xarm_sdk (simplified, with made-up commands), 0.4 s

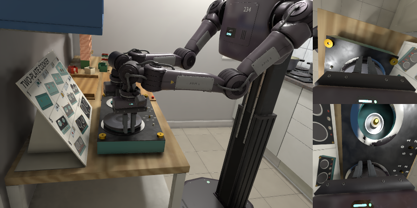R 618 -67 89, -1 -3 -100, -100 1 1, 15. L 615 100 89, -1 3 -100, 100 0 -1, 15. Base. Camera 818 767 496, -38 -84 -40, -92 37 10
right.set_servo_cartesian([617.8, -66.7, 88.7, 179.2, -1.7, -90.3])
right.set_gripper_position(114)
left.set_servo_cartesian([615.3, 100.2, 89.3, -179.3, -1.8, 90.2])
left.set_gripper_position(114)
base.move(0.0, 0.0, 0.0)

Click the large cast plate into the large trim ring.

right.set_servo_cartesian([617.8, -53.8, 87.6, 179.8, -0.1, -89.9])
left.set_servo_cartesian([616.2, 87.2, 87.9, -180.0, 0.0, 89.8])
left.set_gripper_position(113)
base.move(0.0, -0.1, 0.0)
